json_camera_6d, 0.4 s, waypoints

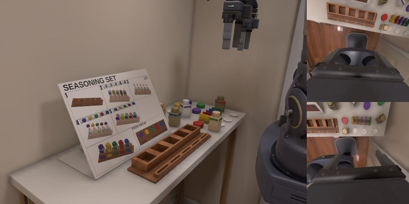R 384 -236 1005, -3 96 29, 52 -23 82, 110. L 244 -180 736, -3 96 29, 52 -23 82, 110. Base. Camera 427, 3 -96 -29
{"right": {"position": [0.384, -0.236, 1.005], "rotation": [-0.852, -0.180, 0.491, 0.522, -0.233, 0.821], "gripper": 0.110}, "left": {"position": [0.244, -0.180, 0.736], "rotation": [-0.852, -0.180, 0.491, 0.522, -0.233, 0.821], "gripper": 0.110}, "base": [0.000, 0.000, 0.000]}

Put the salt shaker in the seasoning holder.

{"right": {"position": [0.385, -0.236, 1.004], "rotation": [-0.852, -0.181, 0.491, 0.522, -0.233, 0.820], "gripper": 0.110}, "left": {"position": [0.244, -0.180, 0.735], "rotation": [-0.852, -0.181, 0.491, 0.522, -0.234, 0.820], "gripper": 0.110}, "base": [0.048, -0.027, -0.023]}
